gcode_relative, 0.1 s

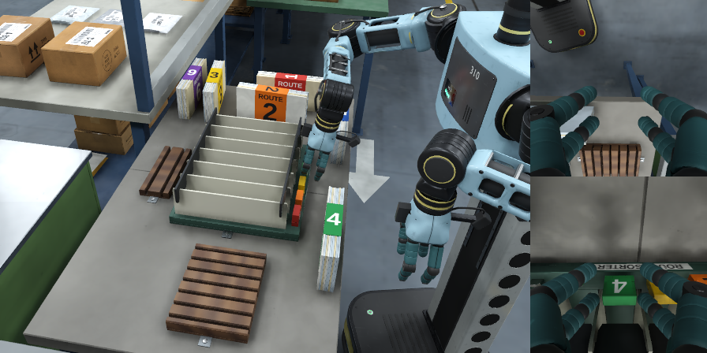R 400 -114 37, 17 -5 -98, 26 97 0, 43, tips 19 -30 131, 19 29 131, -19 29 131, -19 -30 131. L 309 343 182, 0 0 -100, 25 97 0, 43, tips 19 30 131, 19 -30 131, -19 -29 131, -19 30 132. Base. Camera 625 881 811, -8 -78 -62, -100 8 2

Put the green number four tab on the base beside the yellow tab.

T1 G91 G1 X-1.4 Y-2.9 Z5.3 A-0.1 B1.6 C0.0 S43.0
T2 G91 G1 X0.0 Y0.0 Z0.0 A0.0 B0.0 C0.0 S43.5
